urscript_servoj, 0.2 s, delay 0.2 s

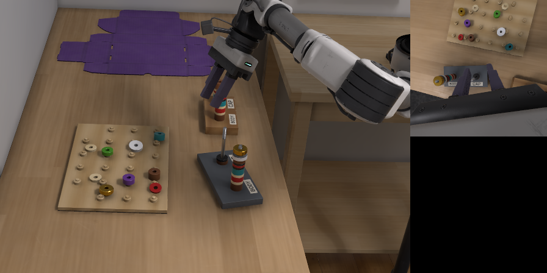R joints -69 111 72 127 90 94 -94, 674 57 171, 38 27 -89, 56 -83 -1, 35. Torso joints 580. Base. Camera 570 1344 866, 7 -85 -52, -99 -12 6
servoj([-1.2043, 1.9327, 1.2586, 2.2160, 1.5737, 1.6391, -1.6403])
rq_move(174)
set_torso([0.580])
set_base([0.000, 0.000, 0.0000])

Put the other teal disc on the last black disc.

servoj([-0.8996, 2.0143, 1.4787, 1.9887, 1.6430, 1.7363, -1.9551])
set_base([0.000, 0.000, 0.0001])
